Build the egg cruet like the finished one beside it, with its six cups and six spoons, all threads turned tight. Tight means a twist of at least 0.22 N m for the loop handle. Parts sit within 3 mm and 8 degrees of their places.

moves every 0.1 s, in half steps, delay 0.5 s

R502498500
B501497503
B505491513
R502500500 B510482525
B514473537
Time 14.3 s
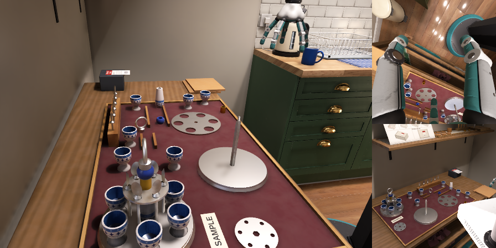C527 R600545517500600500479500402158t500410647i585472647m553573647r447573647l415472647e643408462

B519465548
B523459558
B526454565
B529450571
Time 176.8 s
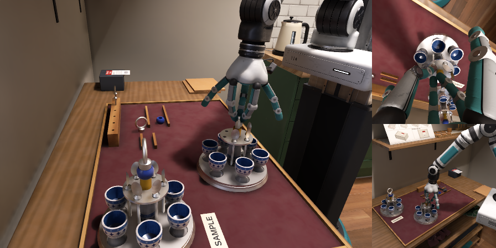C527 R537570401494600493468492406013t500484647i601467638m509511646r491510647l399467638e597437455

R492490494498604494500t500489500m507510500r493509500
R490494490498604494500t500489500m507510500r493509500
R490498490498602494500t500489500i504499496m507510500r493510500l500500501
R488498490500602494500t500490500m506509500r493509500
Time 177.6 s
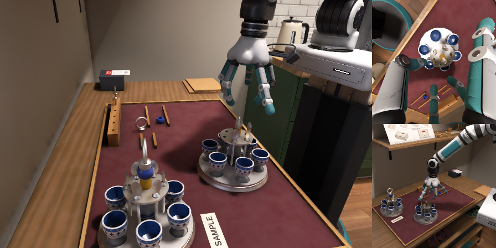C527 R537562401497600496402498519067t500458647i610464632m525534647r476533647l388464629e598436457

R492498488500598498500l496499497
R494508490500596498500l498500498
R496532494500578498500
R500556498500554500500
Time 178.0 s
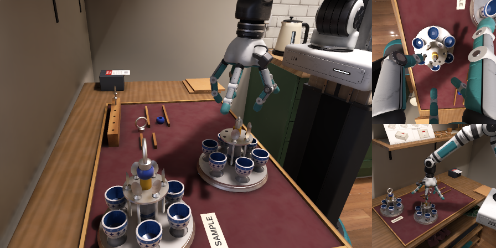C527 R534561398499600498444501583083t500450647i610464631m529540647r471540647l389464631e596438454

R500556500500530500500l497499497
R502540502
R502528502
R502524504l498499498
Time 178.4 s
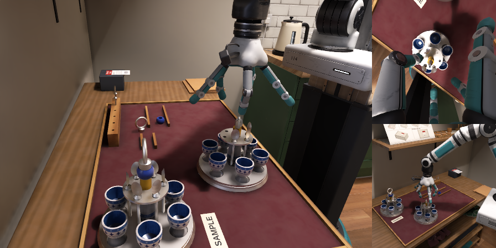C527 R532562395500600499514501599084t500450647i611464631m529540647r470540647l388464630e593440451

R502520504
R500514502
R500506502
hold
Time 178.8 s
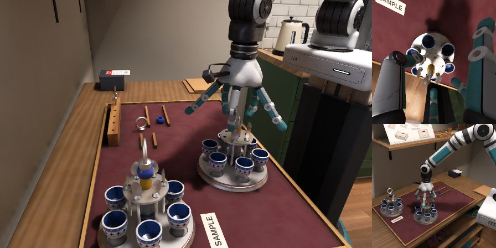C527 R532573395500600500532500595084t500450647i611464631m529540647r470540647l388464630e589444447

hold
hold
hold
R502476502
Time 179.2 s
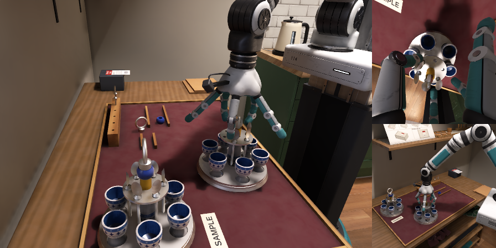C527 R532578395500600500532500595084t500450647i611464631m529540647r470540647l387463629e588445446

R500448504
R496416512
R491402526
R477424553
R462460579t500502500i502499498m499498500r501499500
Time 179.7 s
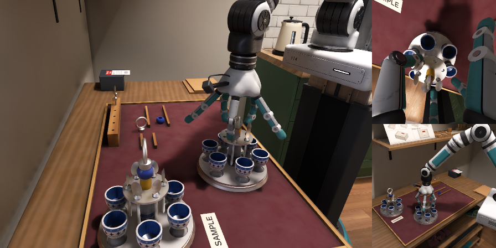C527 R532576395500600500532500595084t500450647i611464631m529540647r470540647l387463629e588445447

R448496597502494500500t500506500m497495500r503496500
R439520607502484500500t500509500m495493500r505493500
R435532609500460502500t500511500m494491500r507491500
R435536607500438504500t500511500m493491500r507491500
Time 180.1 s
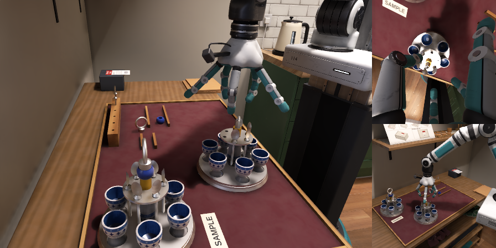C527 R530558401500600499532501595084t500450647i611464631m529540647r470540647l387463629e595438455

R438536599502426506500t500511500m493491500r507491500
R438532591502420506500t500511500m493491500r507491500
R436530585502418506500t500511500m493490500r507490500
R436528581502416506500t500511500m493490500r507490500
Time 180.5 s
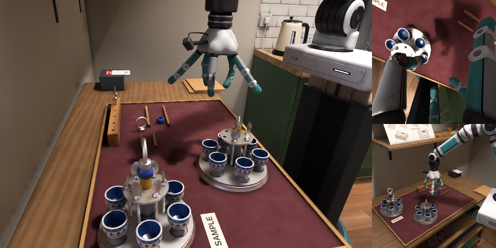C527 R516561422500600499517501599067t500459647i611464631m525534647r475534647l387463629e589438462

R434526576504416506500t500511499m493490499r507490499
R430522574506416506500t500506499m496495499r504495499
R424518572506416506500t500504500m497495500r504495500
R414512570506414506500t500501499i501500499m499499499r501499499l501501501
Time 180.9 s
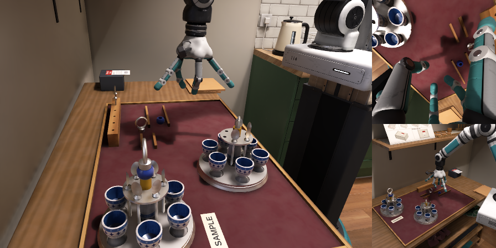C527 R502569442497600499459500591040t500473647i611464631m516523647r483523647l387463629e580442467

R404506566506414506500t500501500i502499498m500499500r500499500
R395496558506420506500m499499500r501499500
R389486547506428506500t500501500i501500499m499499500r501499500
R393480531504450506500t500501500i501500499m499499500r501499500l498499497
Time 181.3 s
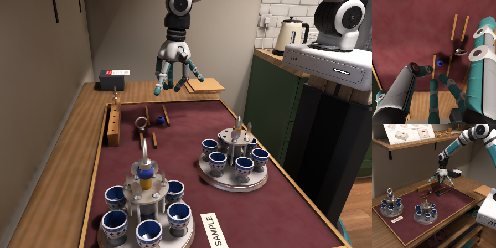C527 R486574459494600499413495549019t500483646i611464631m510515647r489515647l387463629e570449473

R406480518502478504500i501500499l496498496
R414482510502494502500i503499497l496498496
R422500504
R432518500500500502500l499500499
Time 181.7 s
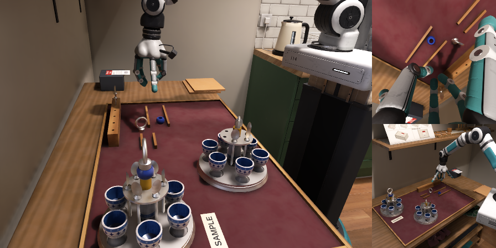C527 R463574471491600498401491491016t500484646i612463630m509513647r490513647l390465632e557462478

R456528499
R484532500
R498528500l499499498
R502526500l498499498
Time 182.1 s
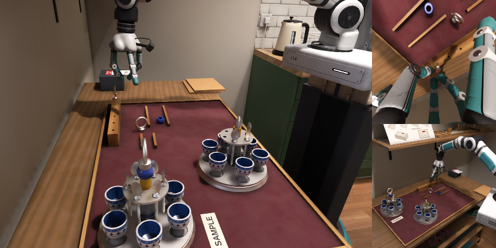C527 R443572474491600498402491480015t500485646i611464631m509513647r491513647l387463629e546480479

R502522500l497499497
R502520498
R502516500l498500498
R502514500
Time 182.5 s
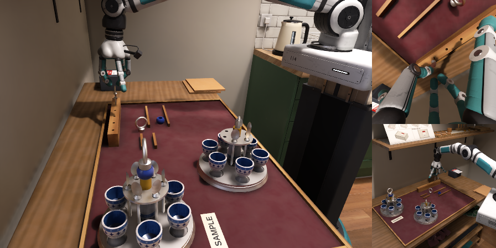C527 R437579473491600498402490480015t500485646i612464630m509513647r491513647l389464631e542492479

hold
hold
Rl497499497
R504498500
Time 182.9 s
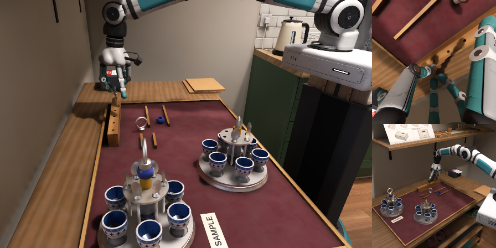C527 R437584473490600498402490480015t500485646i612464630m509513647r491513647l388464630e542494479

hold
Ri501500499m499499500r500499500l499499498
Rt500502499m499498499r501498499l499499499
R504498498t500500501m500499500r500499500
Rt500503500m498497500r502497500
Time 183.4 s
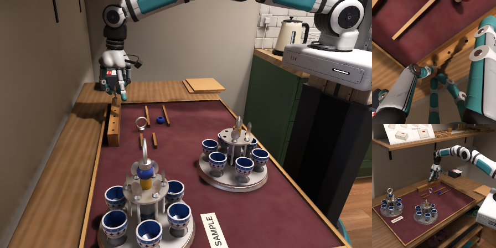C527 R437585473490599498402490481015t500485646i612464630m509513647r491513647l389464631e541495479

Rt500504500m497497500r503497500
Rt500505500m497496500r503496500l499500499
Rt500505500m497496500r503496500
Rt500505500m496496500r503496500
Rt500500499m499500499r504495501
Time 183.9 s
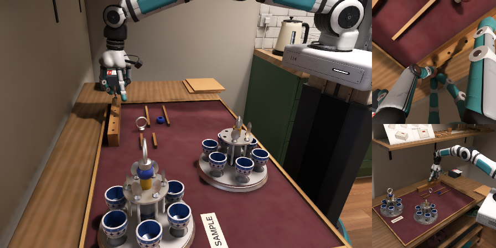C527 R437585473490599498402490481012t500486647i611464631m508511647r491511646l388463630e542494479

Rt500503497i501499499m497496497r503497497l499500499
Rt500505497i498500501r504497496l502501502
Ri497501503m496496498r503497496l503501503
Ri496501503m496496497l503501503
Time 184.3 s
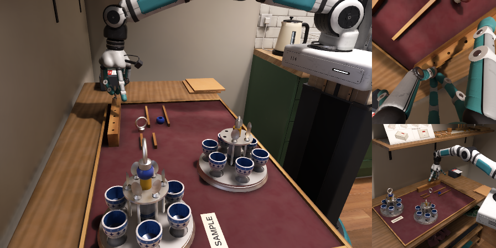C527 R437585473490599498402490481005t500491647i611464631m507508648r493508648l389464631e542494479

Rt500504498i495502504m496496497l503501502
hold
Ri496501503r503497498
Ri496501502
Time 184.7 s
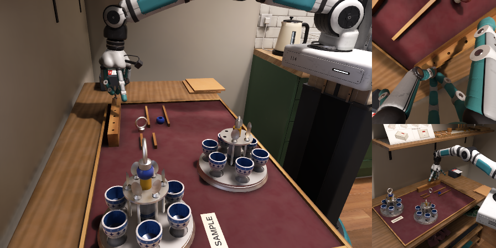C527 R437585473490599498402490481004t500491647i609464632m507508647r493508648l391465633e542494479

hold
R504496498
hold
hold
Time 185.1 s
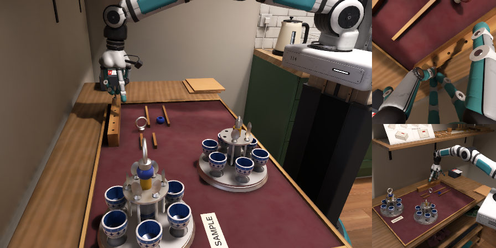C527 R437585473490599498402490481004t500491647i604466637m506508647r493508648l398467638e542494479

hold
R502474500
R502450500500498500500
R506430498500494500500
R514428494502490500500
